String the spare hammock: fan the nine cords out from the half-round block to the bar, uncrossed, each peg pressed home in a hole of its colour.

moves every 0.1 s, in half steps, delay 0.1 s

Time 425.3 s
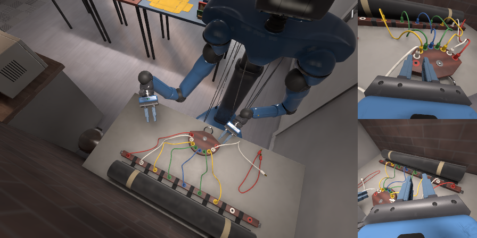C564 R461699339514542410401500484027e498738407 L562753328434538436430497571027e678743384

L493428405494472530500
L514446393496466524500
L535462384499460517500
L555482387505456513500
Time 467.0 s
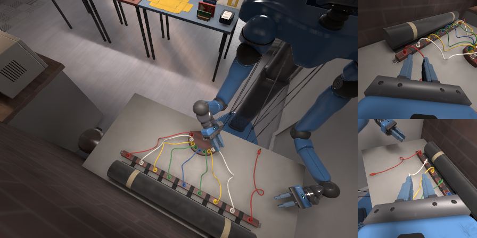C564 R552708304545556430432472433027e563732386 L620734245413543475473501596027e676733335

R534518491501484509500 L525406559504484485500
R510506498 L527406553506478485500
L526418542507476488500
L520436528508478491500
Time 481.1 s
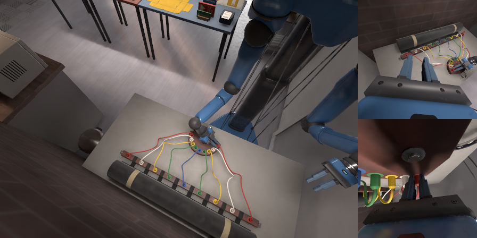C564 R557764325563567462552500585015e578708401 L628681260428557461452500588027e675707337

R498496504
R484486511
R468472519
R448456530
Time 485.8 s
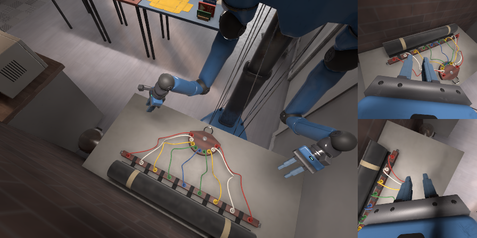C564 R452701362451587492485500599030e531704399 L600681274428557461452500588027e650706349

B500443500
B500443499
B500443500
B500444500
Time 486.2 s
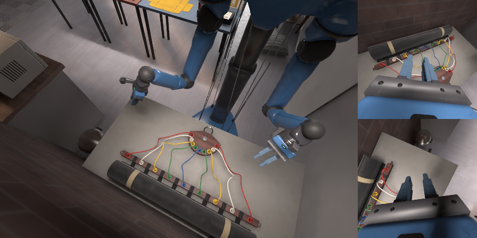C564 R428701373451587492485500599030e509704410 L577681285428558460452500588027e627706360

B499446500
B499449500
B500453501
B500458500
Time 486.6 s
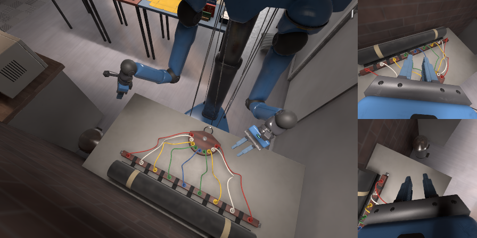C564 R407701383451587492485500599030e487704421 L556681295429558460452500588027e606706371

B500463500
B500469500
B500475500
B500482500
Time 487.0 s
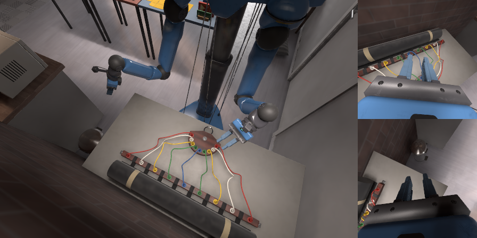C564 R393701390451587492485500599030e472704428 L541681302429558460452500587027e590706378

B500489500
hold
hold
hold
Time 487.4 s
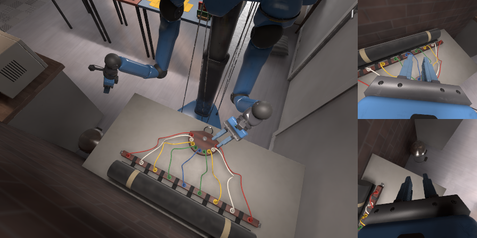C564 R389701392451587492485500599030e467704430 L538681304429558460452500588027e585706381

R503502499 L503504499
R499512502e500512500 L499512502e500512500
R497526503e498526499 L497522503e499526497
R497536501e498536499 L497534501e499538497
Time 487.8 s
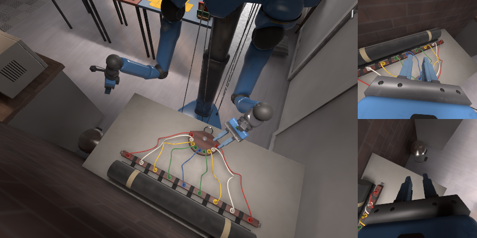C564 R390703392451587492485500599030e467705430 L539684304428558460452500588027e586707381

R498544499e502542501 L498544499e501542503
R501552498e507544505 L501554498e501544509
R503546499e505542504 L503548499e501542507
R502538501e500540500 L502540501e499540502
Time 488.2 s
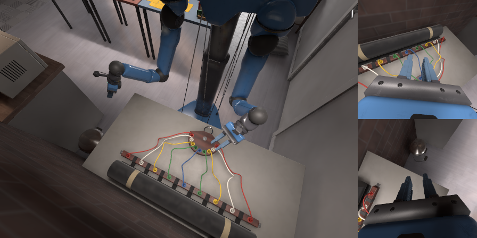C564 R390714392451587492485500599030e468714431 L538694304428558461452500588027e586716382

R499538502e500540500 L501538503e500540500
R499540502e500540500 L499540502e500540500
R500538500e498540499 L500536500e499540497
R501538498e498540499 L500538500e499540497
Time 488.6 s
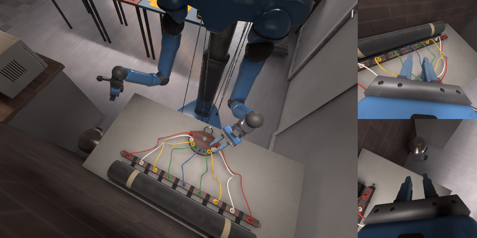C564 R390722392451587492485500599030e468723431 L539703304428558460452500588027e586725382

R501538498e498540499 L500540500e500540500
R500538500e500540500 L500540500e500540500
R499538502e498540499 L500536500e501540498
R499542502e500540500 L500540500e500540500
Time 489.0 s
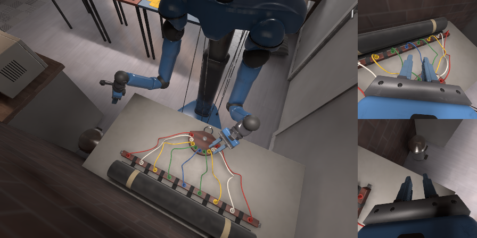C564 R390731392451587492485500599030e468732431 L539712304428558460452500588027e586734382

R500540500e500540500 L500540500e500540500
R500536500e498540499 L500538500e500540500
R500536500e498540499 L500536500e499540497
R500532500e495538496 L500532500e499540493
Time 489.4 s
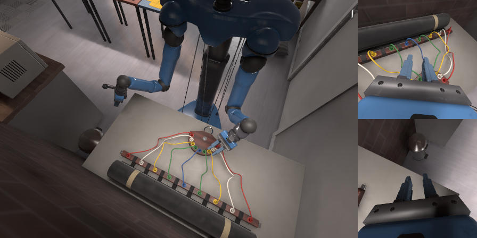C564 R390740392451587492485500599030e468741431 L539720304428558460452500588027e586743382

R502520501e493530495 L499520502e499532491
R502508501 L500508500
R500502500
L502500501
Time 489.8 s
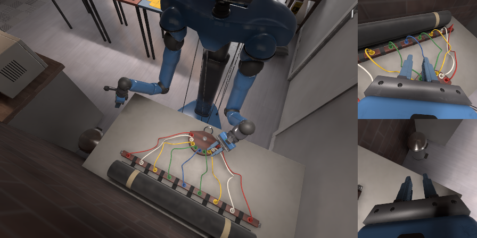C564 R390744392451587492485500599030e467747430 L538724304428558460452500588027e586750380

hold
hold
R492504479497502497500
R486508452495504491500
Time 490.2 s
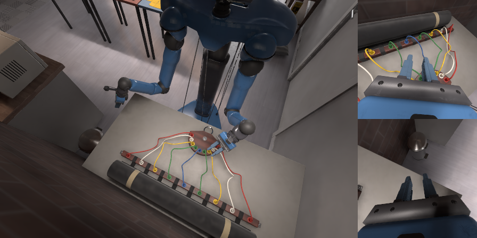C564 R390744391451587492485501599030e467747430 L539724304428558460452500588027e586749381

R484508426494504489500
R487506405492504488500
R491504389491506485500
R494500382492506483500
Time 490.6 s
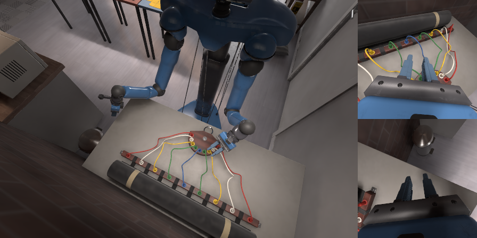C564 R386746373459590489489507599030e460743422 L539724304428558460452500588027e586749381

R502494379493506482500
R511490378493508480500
R524488380495510481500
R534486382497510481500
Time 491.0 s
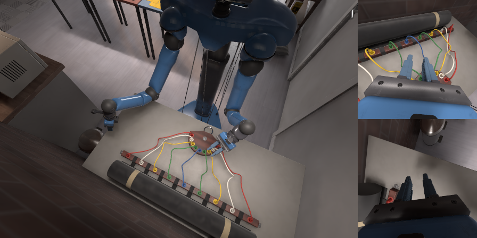C564 R387744347472595487496512599030e451732406 L539724304428558460452500588027e586749381

R545482386498510480500
R554482390501512478500
R566484398505512478500
R574488408507512479500
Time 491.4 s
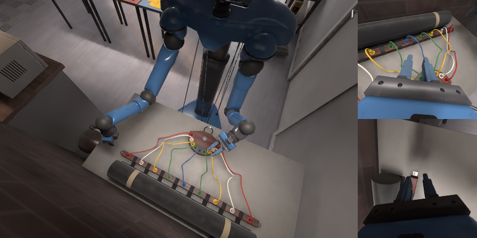C564 R398741322486598490507511599030e448718389 L539724304428558460452500588027e586749381

R573496431508512482500
R562506457509510484500
R540514482508506491500
R519518502507502494500
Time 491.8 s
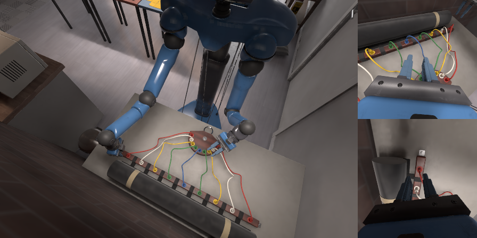C564 R412741308498600498516502599030e451705377 L539724304428558460452500588027e586749381

R506514507 L499500502
R500506504
hold
hold
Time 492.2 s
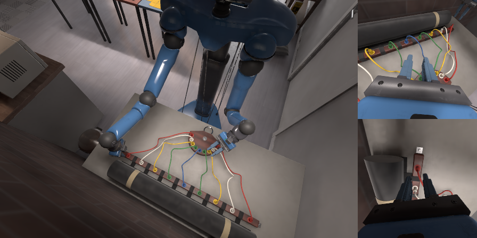C564 R414744309500600500516500599030e452705377 L538724304428558460452500588027e586749381

hold
hold
hold
R499500502
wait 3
R500526500
R501554498
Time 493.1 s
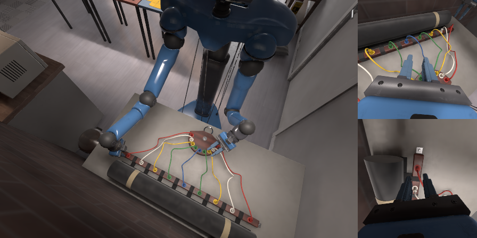C564 R414744309500600500516500599030e452705377 L539724304428558460452500588027e586749381

R501568498
R500566500500504500500
R500556500500534500500
R500542500500566500500
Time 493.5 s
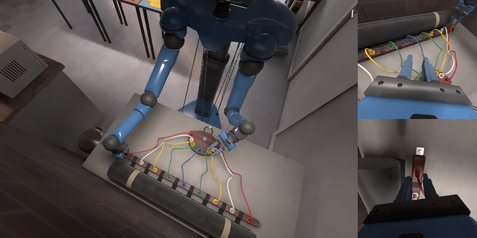C564 R414757309500600500517500598030e452708378 L539724304428558460452500588027e586749381

R500524500500582500500
R499512502499584502500
R500506500499584502500
R502506501500578500500
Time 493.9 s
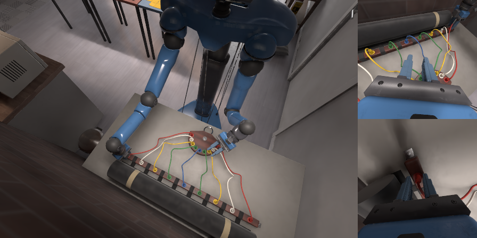C564 R413764309500600500568500574030e453708379 L539724304428558460452500588027e586749381

R502504501500548500500
hold
hold
hold
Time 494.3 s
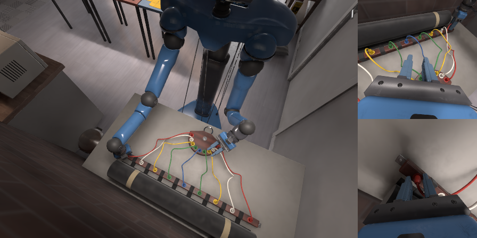C564 R414765309500600500590500544030e453709379 L539724304428558460452500588027e586749381

hold
R500498500500500500470
hold
hold
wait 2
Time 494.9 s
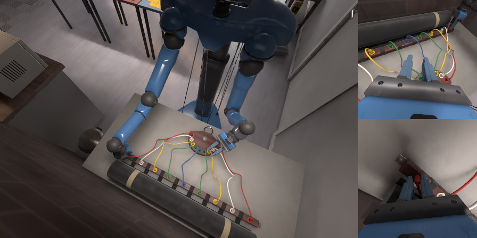C564 R414765309500600500590500544016e453709379 L539724304428558460452500588027e586749381

hold
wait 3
R498502499500464500500
R498506499500428500500
R497506501498418499500
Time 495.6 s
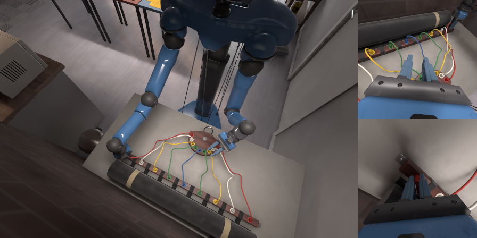C564 R414765309500600500585500553014e453708379 L539724304428558460452500588027e586749381

R498506499500416500500
R498506499500414500500
R498506499500414500500
R498506499500416500500
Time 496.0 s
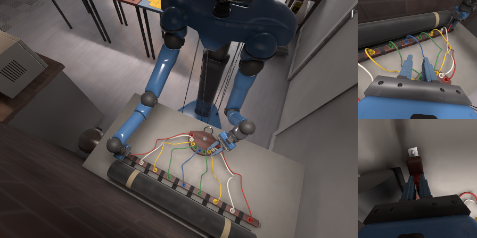C564 R414765309500600500537500593014e453708379 L539724304428557460452500588027e586749381

R498506499499416502500
R496506498497414501500
R496506498498414499500
R496506498500414500500
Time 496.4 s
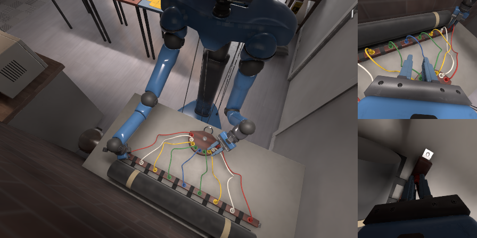C564 R414765310500600500474500597014e453709379 L539724304428557460452500588027e586749381

R497506497499420502500
R497510497499450502500
R497512497
R497510497
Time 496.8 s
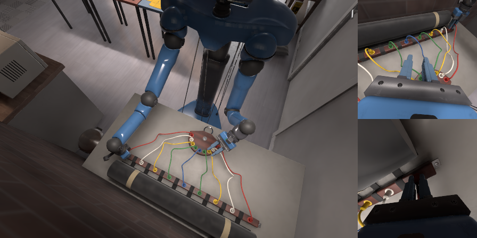C564 R414765310500600501429500570014e452708379 L539724304428557460452500588027e586749381

R497506497
R497504497
hold
hold
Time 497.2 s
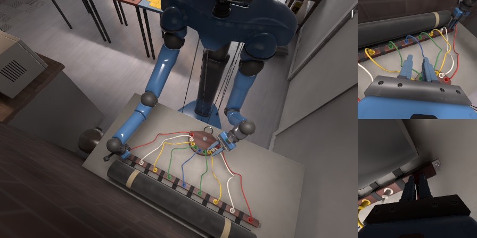C564 R414765310500600501428500570014e453708379 L539724304428557460452500588027e586749381

R497502497497500501516
R497500497
hold
R499498497500506500500
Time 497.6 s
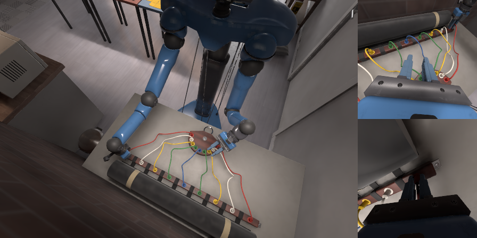C564 R414765309500600500428500570023e453709379 L539724304428558460452500588027e586749381

R500492500500534500500
R502486501500566500500
R502490501500582500500
R500496500500584500500
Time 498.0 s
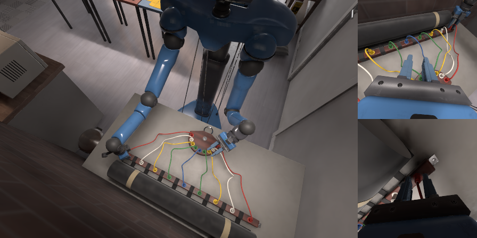C564 R414763309500600500456500590030e452708379 L539724304428558460452500588027e586749381

R500500500500584500500
R500496500500578500500
R500478500500548500500
R500456500
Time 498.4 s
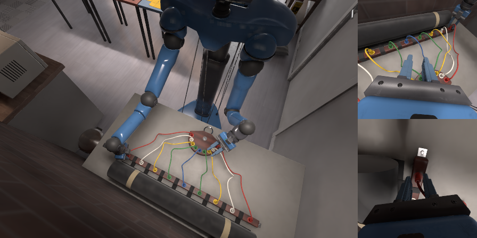C564 R414762309500600500513500599030e453709379 L538724304428558460452500588027e586749381

R500438500
R502428501
R500434500
R500452500
